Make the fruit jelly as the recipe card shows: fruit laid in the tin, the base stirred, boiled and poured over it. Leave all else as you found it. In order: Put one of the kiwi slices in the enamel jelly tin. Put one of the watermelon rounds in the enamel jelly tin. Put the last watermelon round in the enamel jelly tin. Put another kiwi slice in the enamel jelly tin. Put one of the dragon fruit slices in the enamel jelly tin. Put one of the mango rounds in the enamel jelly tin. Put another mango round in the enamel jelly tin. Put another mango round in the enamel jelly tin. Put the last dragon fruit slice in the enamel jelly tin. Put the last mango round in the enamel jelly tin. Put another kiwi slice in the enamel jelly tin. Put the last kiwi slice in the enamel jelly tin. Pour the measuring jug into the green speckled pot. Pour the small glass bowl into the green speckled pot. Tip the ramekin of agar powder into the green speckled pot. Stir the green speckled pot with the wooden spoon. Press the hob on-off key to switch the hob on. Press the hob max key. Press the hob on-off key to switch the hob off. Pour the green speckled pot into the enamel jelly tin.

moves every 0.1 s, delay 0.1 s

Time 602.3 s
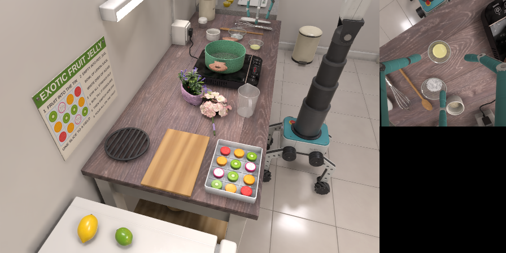C544 R598654631500600500403500476105t500441699i550530700m449529700e653594701

hold
hold
hold
hold
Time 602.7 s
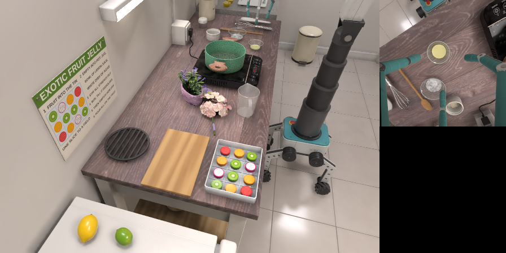C544 R598654631500600500403500476105t500441699i550530700m449529700e654594701

hold
hold
hold
hold
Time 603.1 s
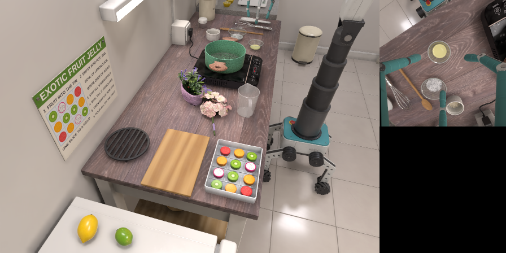C544 R598654631500600500403500476105t500441699i550530700m449529700e655594702

hold
hold
hold
hold
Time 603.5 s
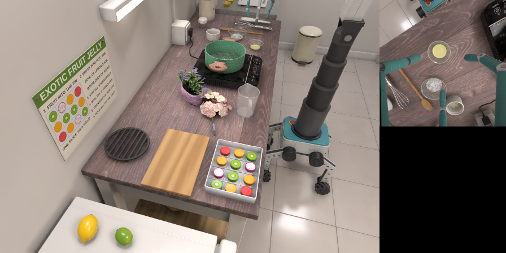C544 R598654631500600500403500476105t500441699i550530700m449529700e654594701

hold
hold
hold
hold
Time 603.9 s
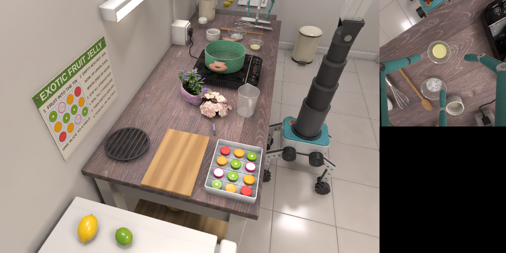C544 R598654631500600500403500476105t500441699i550530700m449529700e654594701

hold
hold
hold
hold
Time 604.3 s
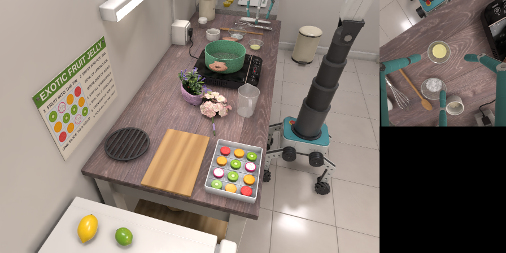C544 R598654631500600500403500476105t500441699i550530700m449529700e654594701

hold
hold
hold
hold
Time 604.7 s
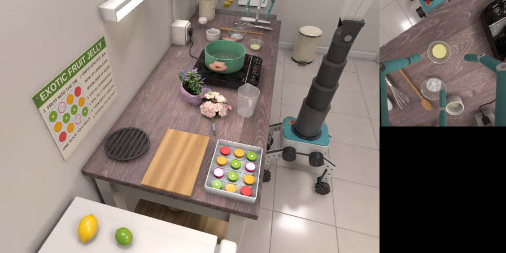C544 R598654631500600500403500476105t500441699i550530700m449529700e654594701

hold
hold
hold
hold
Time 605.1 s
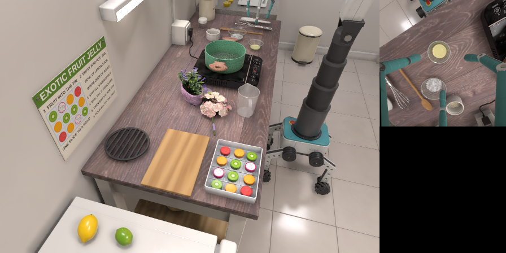C544 R598654631500600500403500476105t500441699i550530700m449529700e654594701

hold
hold
hold
hold
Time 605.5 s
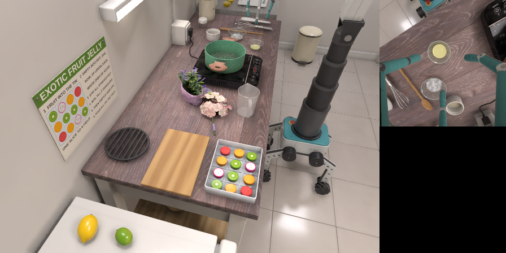C544 R598654631500600500403500476105t500441699i550530700m449529700e654594701

hold
R503509499
R504521499
R507535499500501500500
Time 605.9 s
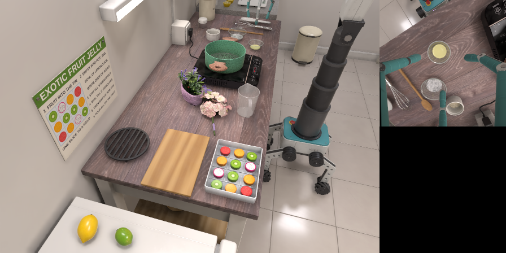C544 R599657631500600500403500476105t500441699i550530700m449529700e655595702

R508543500
R510549500
R509550500
R507545499500501501500
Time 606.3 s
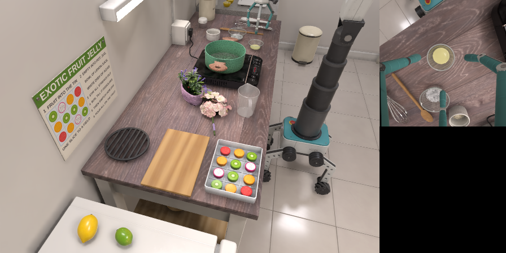C544 R601673632500600500403500477105t500441699i550530700m449529700e659603702

R505538499
R503523499
hold
hold
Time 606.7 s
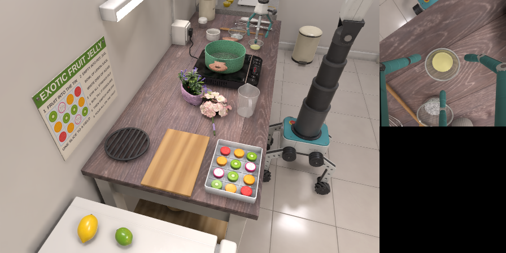C544 R602683632500600500403500478105t500441699i550529700m449529700e662608701

R501499499
hold
hold
hold
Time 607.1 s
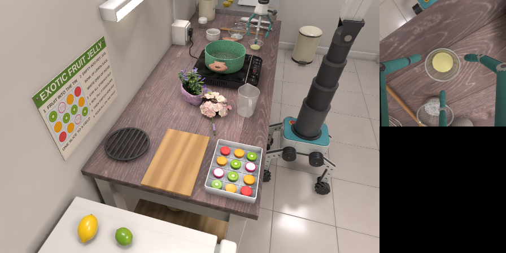C544 R603683632500600500403500478105t500441699i550529700m449529700e662608701

hold
hold
hold
hold
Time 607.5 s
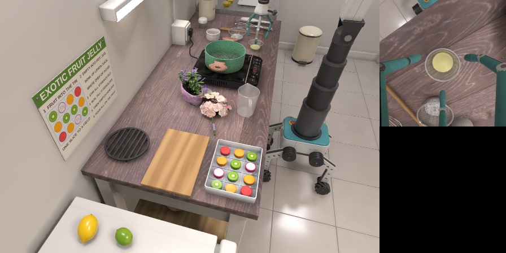C544 R603683632500600500403500478105t500441699i550529700m449529700e662608701

hold
hold
hold
hold
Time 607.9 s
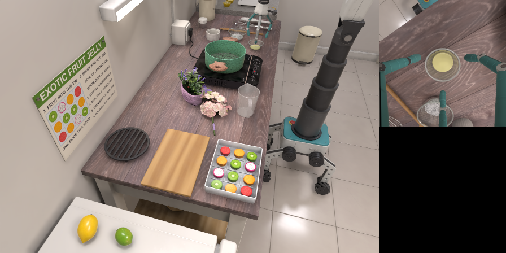C544 R603683632500600500403500478105t500441699i550529700m449529700e662608701

hold
hold
hold
hold
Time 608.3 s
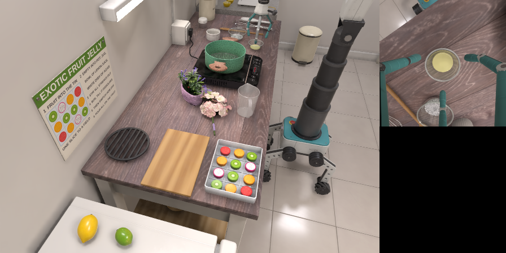C544 R603683632500600500403500478105t500441699i550529700m449529700e662608701

hold
hold
R500501498
R500508498
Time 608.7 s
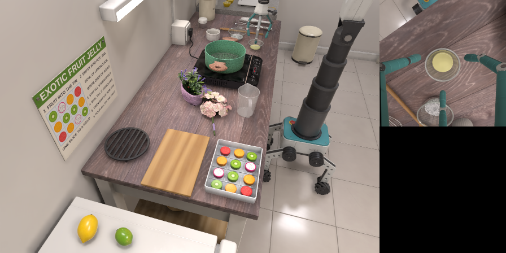C544 R602683632500600500403500478105t500441699i550529700m449529700e662608701

R501518499
R501525499e503507498
R501526499
R501518499
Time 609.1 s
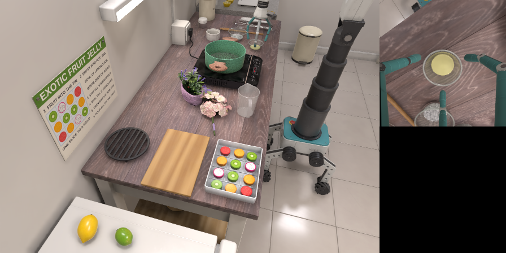C544 R602691632500600500403500477105t500441699i550529700m449529700e662611700

R501509499500500500500
hold
hold
hold
